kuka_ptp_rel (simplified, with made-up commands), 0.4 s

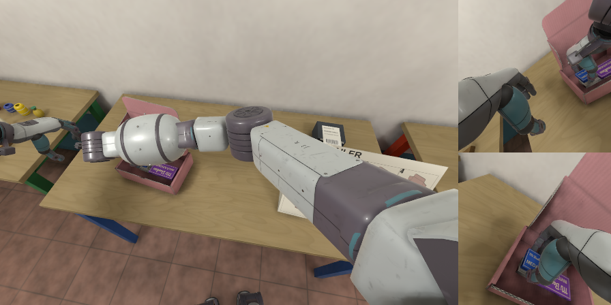R joints 71 -7 -95 72 30 -95 112, 630 270 849, 0 0 -100, 88 -48 0, 49, tips 21 20 153, 30 90 155, 6 91 154. L joints 77 79 -89 96 96 -29 -19, 638 494 959, 7 -4 -100, -88 47 -8, 70, tips 22 -13 153, 29 -103 155, 6 -103 154. Torso joints 561. Base. Head -9 54. Camera 110 -12 1532, 58 -9 -81, -16 -99 0

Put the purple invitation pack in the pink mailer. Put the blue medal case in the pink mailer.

R: PTP_REL {A1 -2.81, A2 -0.25, A3 1.78, A4 -1.60, A5 -3.31, A6 0.49, A7 -1.45}
R: GRIP(34.7)
L: PTP_REL {A1 -0.07, A2 -0.05, A3 -0.02, A4 -0.13, A5 0.18, A6 0.03, A7 -0.19}
L: GRIP(70.9)
